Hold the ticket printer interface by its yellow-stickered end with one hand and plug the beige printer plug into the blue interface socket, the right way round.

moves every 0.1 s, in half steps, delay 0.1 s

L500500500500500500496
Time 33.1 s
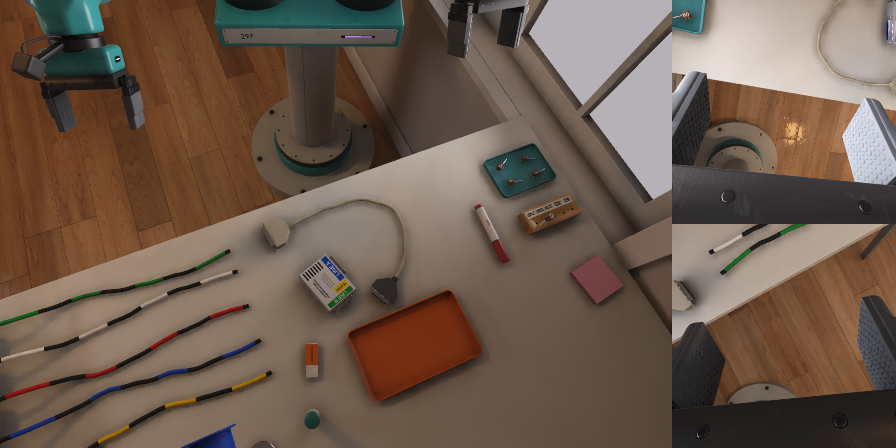C568 R416638344504578437400501495094 L567626376508583445410483460094

L493506489
L483514472504500501500
L470522454506500500500
L458530438507500498500
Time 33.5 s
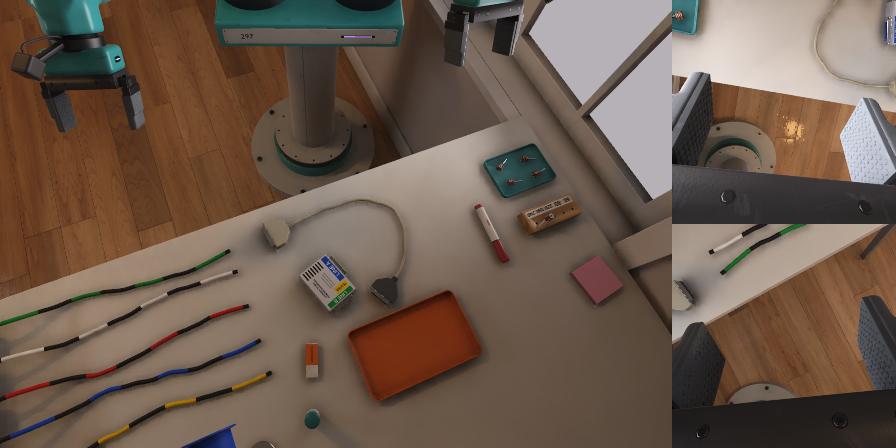C568 R416638344504578437400501495094 L564628372508584447410483459090

L453536426507498498500
L450538421506498500500
L450540423506498500500
L450542421506496500500
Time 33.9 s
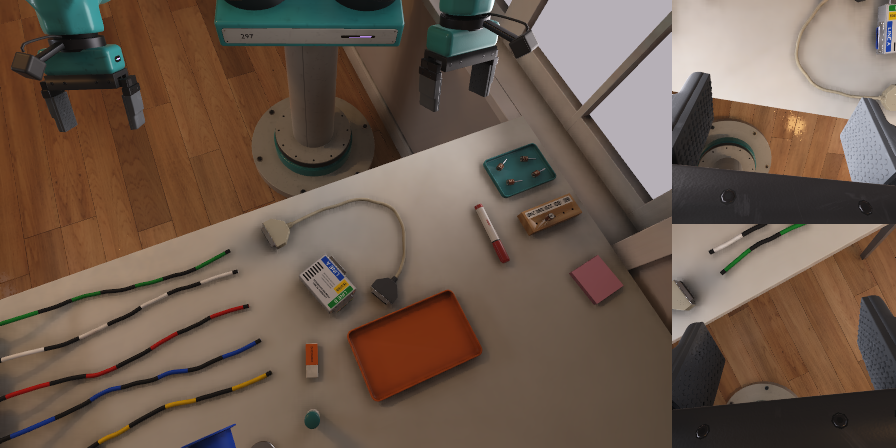C568 R416638344504578437400501495094 L554636356509587452411486458090

L450542421504494499500
L452542423504494499500
L452544421502496499500
L454544424502496499500
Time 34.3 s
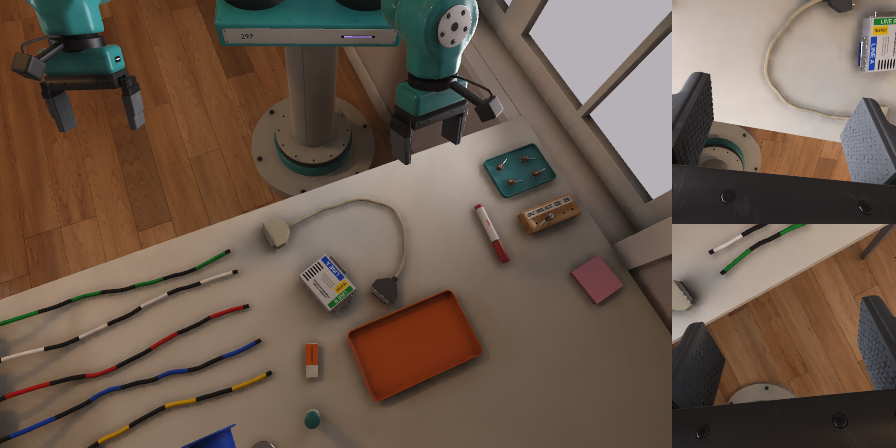C568 R416638344504578437400501495094 L544645338511589456412488454090

L452546423503494497500
L453546426503494497500
L454550424502494499500
L454552424501494498500
